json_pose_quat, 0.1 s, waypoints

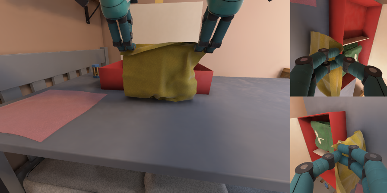R 542 -80 967, 67 4 -74, -74 6 -67, 0, tips 0 -2 141, 12 6 145, -12 5 145. L 552 107 968, 66 -2 -75, 75 -1 66, 0, tips 0 3 141, 12 -6 145, -12 -3 144. Base. Head 8 22. Camera 190 13 965, 92 13 -37, 14 -99 0
{"right": {"position": [0.542, -0.080, 0.967], "rotation": [0.272, -0.644, 0.676, -0.233], "gripper": 0.000, "thumb": [0.000, -0.002, 0.141], "index": [0.012, 0.006, 0.145], "middle": [-0.012, 0.005, 0.145]}, "left": {"position": [0.552, 0.107, 0.968], "rotation": [0.256, 0.666, 0.656, 0.246], "gripper": 0.000, "thumb": [0.000, 0.003, 0.141], "index": [0.012, -0.006, 0.145], "middle": [-0.012, -0.003, 0.144]}, "base": [0.000, 0.000, 0.000], "head": [0.138, 0.384]}

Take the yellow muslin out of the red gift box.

{"right": {"position": [0.535, -0.080, 0.960], "rotation": [0.275, -0.644, 0.674, -0.236], "thumb": [0.000, 0.010, 0.134], "index": [0.012, -0.008, 0.138], "middle": [-0.012, -0.007, 0.139]}, "left": {"position": [0.546, 0.107, 0.961], "rotation": [0.259, 0.665, 0.655, 0.248], "thumb": [0.000, -0.011, 0.133], "index": [0.012, 0.007, 0.139], "middle": [-0.012, 0.007, 0.139]}, "head": [0.144, 0.381]}
